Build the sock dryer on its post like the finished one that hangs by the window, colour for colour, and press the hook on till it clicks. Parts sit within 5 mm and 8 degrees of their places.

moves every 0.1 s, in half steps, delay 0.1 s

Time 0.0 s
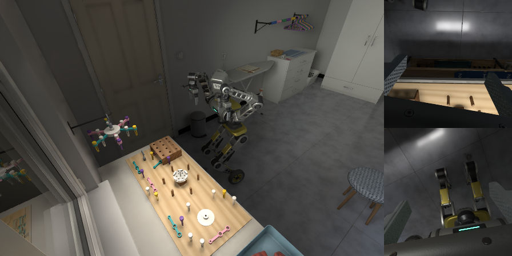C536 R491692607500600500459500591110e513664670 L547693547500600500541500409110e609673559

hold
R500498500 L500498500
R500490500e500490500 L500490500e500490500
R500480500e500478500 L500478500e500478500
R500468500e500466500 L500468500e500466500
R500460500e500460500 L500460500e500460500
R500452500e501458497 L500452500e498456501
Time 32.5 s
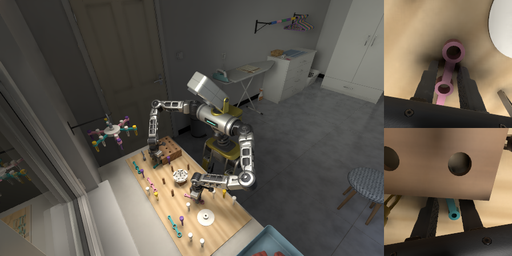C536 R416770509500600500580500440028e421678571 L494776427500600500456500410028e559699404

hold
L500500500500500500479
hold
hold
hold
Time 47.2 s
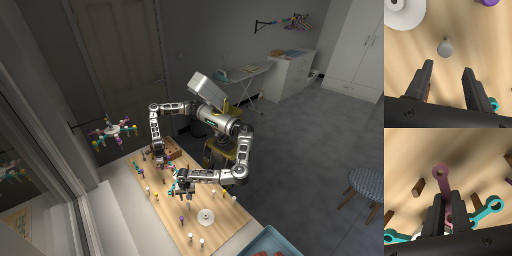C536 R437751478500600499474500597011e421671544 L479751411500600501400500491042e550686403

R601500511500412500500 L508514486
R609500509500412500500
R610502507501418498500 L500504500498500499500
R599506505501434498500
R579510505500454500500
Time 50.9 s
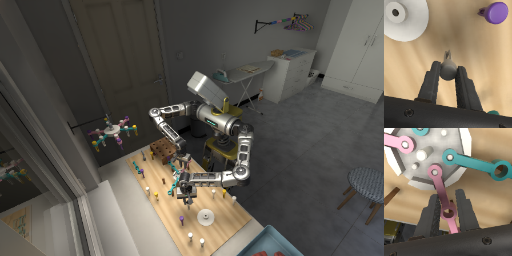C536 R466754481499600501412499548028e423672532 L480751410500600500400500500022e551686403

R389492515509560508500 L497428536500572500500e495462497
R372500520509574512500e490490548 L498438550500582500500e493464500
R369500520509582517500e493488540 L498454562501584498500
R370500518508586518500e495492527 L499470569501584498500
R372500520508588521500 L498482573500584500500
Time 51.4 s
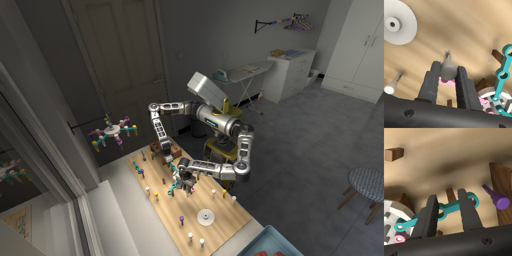C536 R434753486492599512463486592028e421670544 L479737424500600500425500566022e548679403

R374500521506588525500 L499490581502584501500
R377502520504588528500 L499494583500582500500
R375506519500588531500 L499498581500570500500
R374514521499584532500 L498502566501554498500
R374526521499578532500 L500510539503530499500
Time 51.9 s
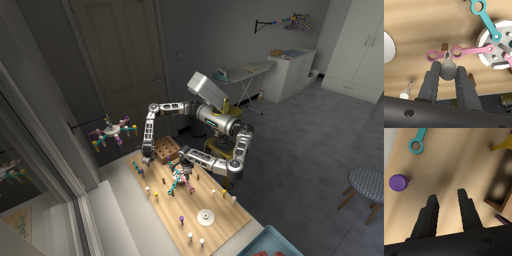C536 R400754492483595525546485588028e421673543 L479735445500600500484500599022e540679406

R385540518498568531500 L500514516502512501500
R410556514498554527500 L500510504500504500500
R440562511498538520500
R471552506497520512500
R492532502499508506500
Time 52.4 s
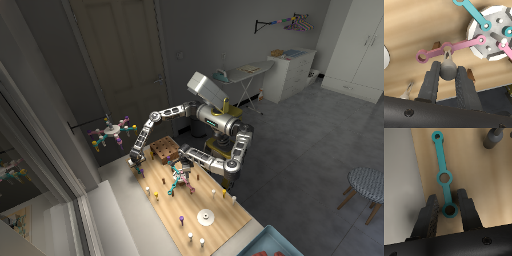C536 R379767496477592533582499558028e423684533 L478737447500600500490500599022e538680407

R499514497 L501500498
hold
R501502498
hold
hold
R499506502 L500506500
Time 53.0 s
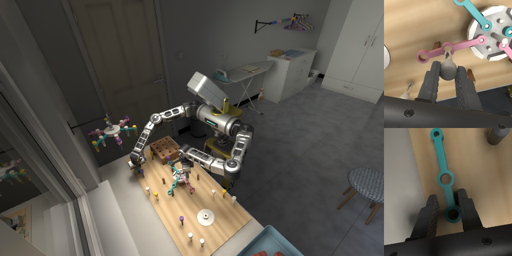C536 R379769495477591533582500557028e424686533 L479737447500600500489500599022e538680407

R499512502 L500514500
R499514502 L500524500502500501500e503506499
R499512502 L500530500
R499510502 L501536498
R499510502 L500544500
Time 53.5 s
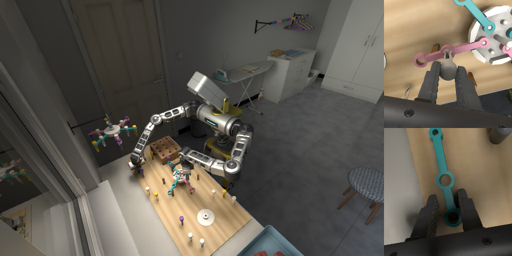C536 R378772496477591533582500557028e424688532 L479744446500600501489499599022e539682407

R499510502 L500544500
R499508502 L500542500
R500504500 L500534500
R500504500 L500528500
L500522500
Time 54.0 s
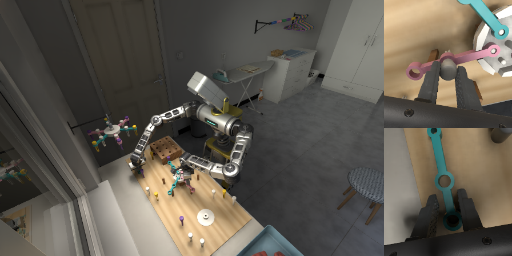C536 R378774496477591533582500557028e424689532 L479755446500600501489499599022e539688408

R499502502 L500518500
R500502500 L500510500
hold
hold
hold
R500500500500502500472 L500500500500500500514
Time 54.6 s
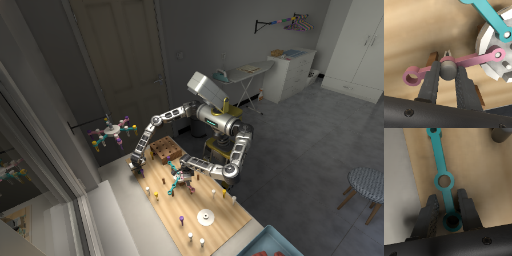C536 R378774496477591533582500557028e425689532 L479757447500600501489499599022e539689408

hold
R500500500500500500500
hold
R500494500 L500496500
R500486500 L500488500
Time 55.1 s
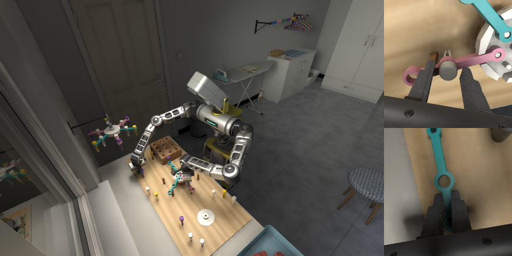C536 R378774496477591533582500557011e425689532 L479756447500600501489499599036e539689408

R507476500500498500500 L500476496500494500500
R526468499497492501500 L504466486502486501500
R550466497494482499500 L516466472504472500506
R576468494491472499500e483446553 L535476460505454499500
R595468489493464500500 L555486451507440500500e576488473
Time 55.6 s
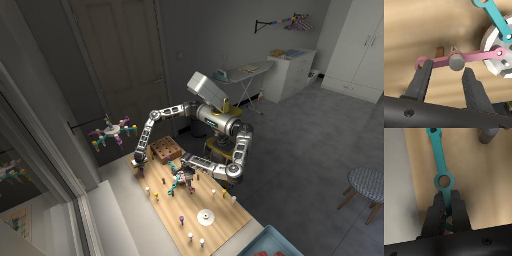C536 R388766496473593526574503567011e421679541 L482749441499600503469497595042e545686405

R609466481493458500500 L580494447506428501500
R616462473495454501500 L601500451504420500500
R617460467498452503500 L611506461501418498500
R614456461501454505500 L609508474498420496500
R613456458506460506500 L598512491495428492500
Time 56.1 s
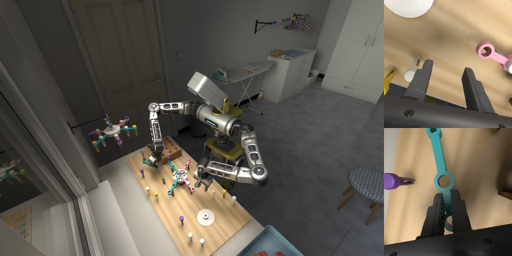C536 R421755487461592508537507593011e421669543 L511750430496600503411495545042e576685401

R614460461510468503500 L578516502493442491500
R617466467511474502500 L545518506495464492500
R620474474512478500500e536482412 L518516506498484496500
R623482480512484500500 L505508503
R626490484510486499500
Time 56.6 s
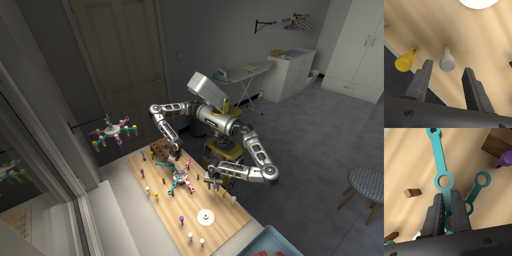C536 R450747480458590508518499598011e429664522 L519753431500600500403500524042e584686402

R628498485507486497500 L500500500
R626502484505486496500
R626508479502484497500
R620514474499480497500
R599520466495476497500
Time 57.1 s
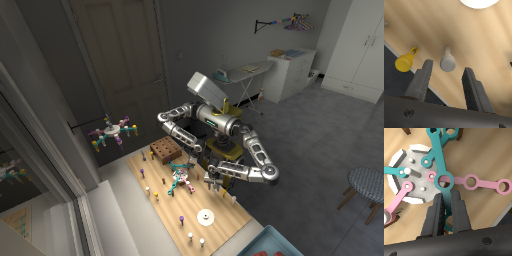C536 R484749475459591505503495600011e446669499 L519753431500600500403500524042e584686402

R574522462492476498500
R539522470494484499500
R513518482496490500500
R502510492
hold
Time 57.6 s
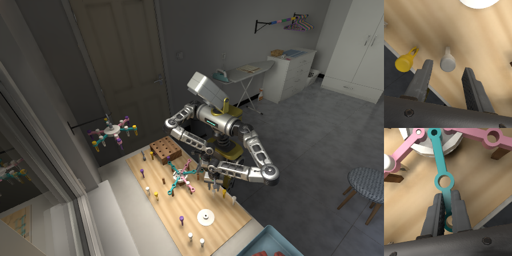C536 R494753469459591496489500599011e454673493 L519753431500600500403500524042e584686402

hold
hold
R498502499 L500504500
R498504499499500502500 L500510500
L502512501
R500504500501500503500 L502512501
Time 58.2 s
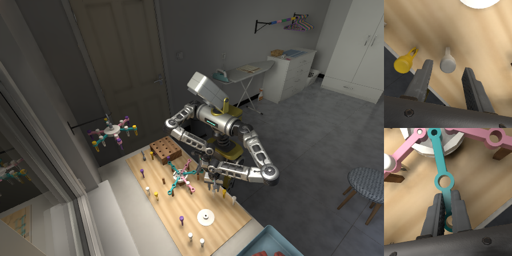C536 R494754469458591495489500599011e455673493 L520755431500600500403500524042e584687402

R500506500 L500510500
R500508500 L500512500
R501508498 L500512500
R501510498 L500512500
R500510500 L500510500
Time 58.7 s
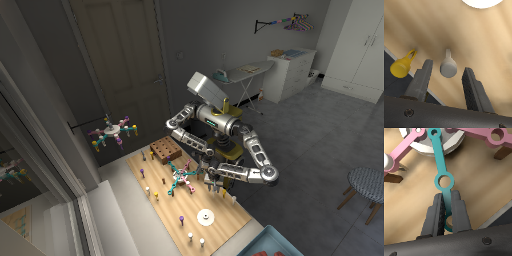C536 R494756468458591496490500599011e456674492 L520758431500600500403500524042e584688402

R500510500 L500508500
R500510500 L500506500
R500510500 L500504500
R500510500 L500504500
hold
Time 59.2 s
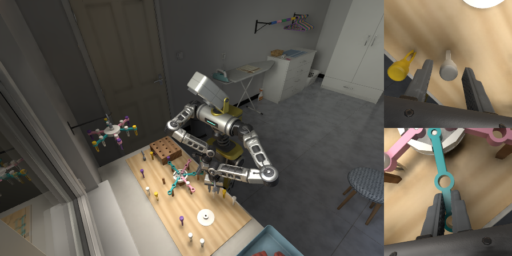C536 R494758468456590496490500599011e457676491 L520759431500600500403500524042e584688402

hold
R500500500500500500500
hold
hold
hold
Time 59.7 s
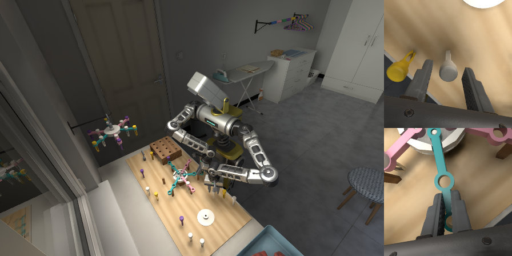C536 R494758468456590496490500599011e457676491 L520759431500600500403500524042e584689402

hold
R500500500500500500512 L500500500500500500474
hold
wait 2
R500498500
R502492501499500497500 L500500500500500500492
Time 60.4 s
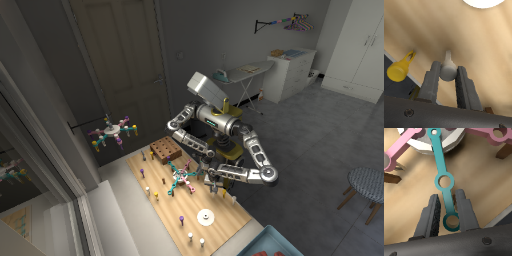C536 R494758468456590496490500599023e457676491 L520759431500600500403500524022e584689402

R506478501500500496500
R508458502
R500450504501500498519 L500496500
R484454511499502497500 L500488500
R458468524 L499474502500504500500
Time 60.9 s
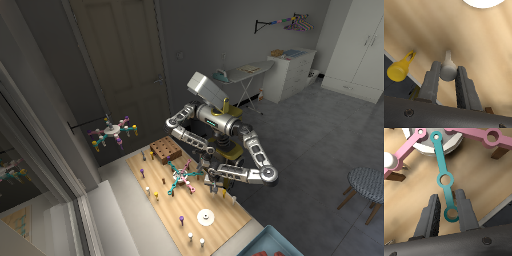C536 R493748470459591496490500599042e453670494 L520758431500600500403500524022e584688402

R428486543500504496500 L494458506500514500500
R404498557501504494500 L482446519500532500500
R395504563501506494500 L464440541500556500500
R394506565500506496500 L452444558500574500500
R392504564499506495500 L446456563500582500500
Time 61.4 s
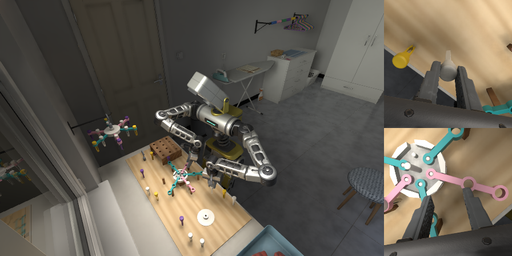C536 R469747484463593497494501600042e432665516 L513745439500600500419500559022e574684400

R392504564500506493500 L442468566500586500500e396488503
R394504565501508491500 L443476569500588500500e397484509
R395506563501508494500 L443480569500588500500
R393504562501506494500 L441480572500586500500
R393504562501506494500e495526650 L441480572500578500500
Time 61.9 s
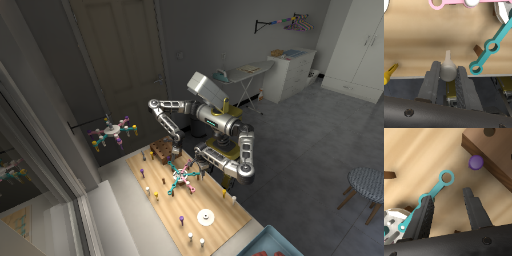C536 R444748499469595499500501600042e421663554 L499738455500600500479500598022e546681404

R392504564500508493500e509546645 L445486565502564501500
R393506567500506496500 L458494552502546501500
R394504565502506497500 L476506528502524501500
R400504559502504497500 L492512509500510500500
R412508550500504496500
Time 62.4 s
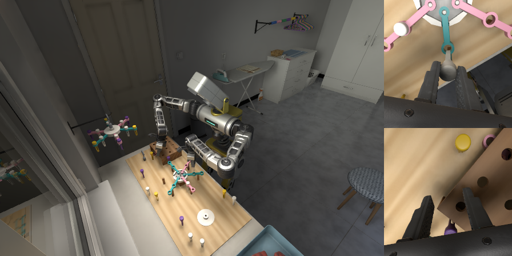C536 R415749516474597501506500600042e425671585 L488737468500600500523500597022e531681411

R434512537 L500502500
R464516521
R486514508
R496508502
hold
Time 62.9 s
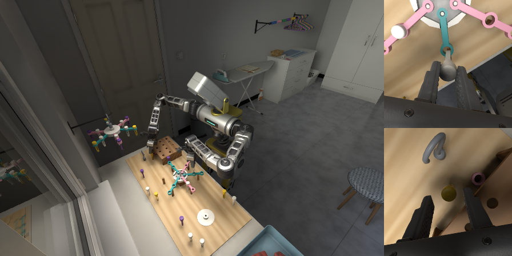C536 R403752523476597501507500600042e427673589 L488737468500600500524500597022e531681411

hold
hold
hold
R500506500 L499506497499500502500
R498512499 L500514496
R498514499 L499522497497498501500
